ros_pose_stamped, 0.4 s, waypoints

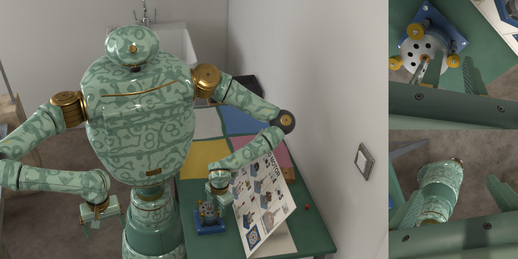R 354 -208 275, 0 1 -100, 1 -100 -1, 98. L 276 207 105, 0 0 -100, 95 32 0, 31. Base. Camera 1215 -180 1335, -74 23 -63, 32 95 -2
right_pose: {position: {x: 0.3541, y: -0.2082, z: 0.2747}, orientation: {x: -1.000, y: -0.006, z: 0.002, w: 0.004}}
right_gripper: {position: 0.0975}
left_pose: {position: {x: 0.2759, y: 0.2072, z: 0.1054}, orientation: {x: -0.584, y: -0.812, z: 0.000, w: 0.003}}
left_gripper: {position: 0.0308}
base: {forward: 0.0000, left: 0.0000, turn_left: 0.000}

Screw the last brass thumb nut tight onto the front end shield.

right_pose: {position: {x: 0.3541, y: -0.2082, z: 0.2747}, orientation: {x: -1.000, y: -0.008, z: 0.001, w: 0.000}}
left_pose: {position: {x: 0.2755, y: 0.2074, z: 0.1050}, orientation: {x: -0.145, y: -0.989, z: 0.003, w: 0.007}}
base: {forward: 0.0003, left: -0.0001, turn_left: 0.000}
